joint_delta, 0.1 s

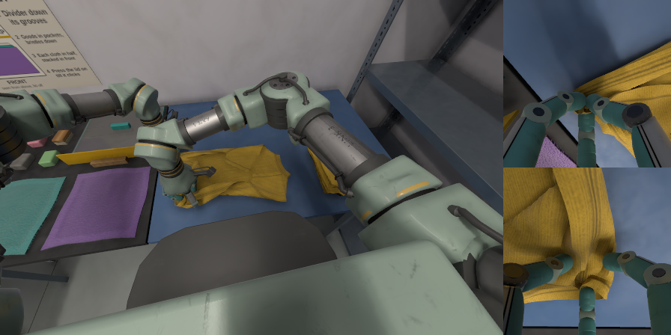R joints 87 -6 -103 92 -122 93 103, 393 127 26, 0 0 -100, -85 53 0, 38, tips 0 -25 147, 23 13 147, -25 14 147. L joints 93 28 -112 78 -107 83 -67, 578 188 26, 0 0 -100, -3 -100 0, 2, tips 0 7 147, 9 -5 148, -9 -6 146. Torso joints 327. Base. Head -12 54. Camera 98 -13 551, 57 -12 -82, -20 -98 0

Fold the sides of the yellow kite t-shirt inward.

R500500500500500500500490t500504500i495497500m505497500 L500500500500500500500532t500474481i466519470m531519472 B500500500 E499500
